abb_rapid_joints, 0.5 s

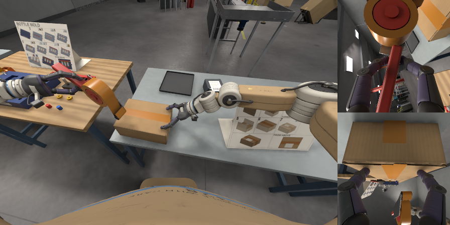R joints 79 26 -100 93 -27 0 -16, 432 16 118, 16 74 -66, -98 21 0, 104, tips 0 -61 146, 0 60 147. L joints 98 82 -113 91 -1 49 66, 468 357 309, 49 -84 -21, 6 27 -96, 16, tips 0 18 146, 0 -15 145. Torso joints 488. Base. Head 0 52. Camera 95 2 590, 61 0 -79, 0 -100 0
T_ROB_R: MoveAbsJ [78.7,25.6,-100.3,93.3,-26.9,0.0,-16.3], vmax, fine, tool0;
T_ROB_R: g_MoveTo 104.2;
T_ROB_R: Set_thumb [0.0,-60.9,146.0];
T_ROB_R: Set_index [0.0,59.9,146.6];
T_ROB_L: MoveAbsJ [97.9,82.3,-113.1,91.3,-1.2,49.3,66.0], vmax, fine, tool0;
T_ROB_L: g_MoveTo 16.0;
T_ROB_L: Set_thumb [0.0,17.8,145.9];
T_ROB_L: Set_index [0.0,-14.8,145.3];
Set_torso [487.7];
Set_base [0.0,0.0,0.0];
Set_head [-0.1,52.0];

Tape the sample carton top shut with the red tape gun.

T_ROB_R: MoveAbsJ [78.2,25.1,-100.8,92.8,-27.0,-0.9,-16.6], vmax, fine, tool0;
T_ROB_R: g_MoveTo 107.7;
T_ROB_R: Set_thumb [0.0,-62.9,145.6];
T_ROB_R: Set_index [0.0,60.9,146.6];
T_ROB_L: MoveAbsJ [97.3,82.2,-113.0,91.2,-0.1,49.7,66.9], vmax, fine, tool0;
T_ROB_L: g_MoveTo 1.3;
T_ROB_L: Set_thumb [0.0,-12.2,130.9];
T_ROB_L: Set_index [0.0,26.2,116.3];
Set_base [-0.1,0.1,0.0];
Set_head [-0.2,52.1];
